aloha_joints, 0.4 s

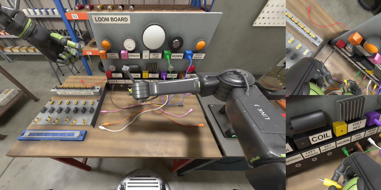R joints 88 15 -99 104 -139 78 -28, 519 65 107, 27 57 -77, 77 -61 -18, 1, tips 18 35 106, 19 56 108, 6 45 63, -10 43 56, -22 42 51. L joints 112 65 -82 101 -69 81 -65, 478 221 353, 9 -88 -46, -49 -44 75, 11, tips 18 -28 106, 17 -65 108, 7 -44 74, -10 -40 66, -22 -39 59. Torso joints 428. Base. Head 0 47. Camera 103 2 537, 68 0 -73, 0 -100 0
[1.951, 1.140, -1.426, 1.758, -1.199, 1.414, -1.140, 0.12, 0.018, -0.028, 0.106, 0.017, -0.065, 0.108, 0.007, -0.044, 0.074, -0.010, -0.040, 0.066, -0.022, -0.039, 0.059, 1.535, 0.261, -1.721, 1.815, -2.420, 1.368, -0.487, 0.01, 0.018, 0.035, 0.106, 0.019, 0.056, 0.108, 0.006, 0.045, 0.063, -0.010, 0.043, 0.056, -0.022, 0.042, 0.051, 0.428, 0.000, 0.000, 0.000, 0.000, 0.821]

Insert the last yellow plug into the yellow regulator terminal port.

[1.948, 1.142, -1.427, 1.761, -1.200, 1.411, -1.141, 0.12, 0.018, -0.028, 0.106, 0.017, -0.065, 0.108, 0.007, -0.044, 0.074, -0.010, -0.040, 0.066, -0.021, -0.039, 0.060, 1.502, 0.293, -1.665, 1.841, -2.394, 1.511, -0.258, 0.00, 0.019, 0.044, 0.102, 0.020, 0.048, 0.104, 0.006, 0.046, 0.063, -0.011, 0.043, 0.056, -0.022, 0.042, 0.051, 0.430, 0.000, 0.000, 0.000, 0.002, 0.821]
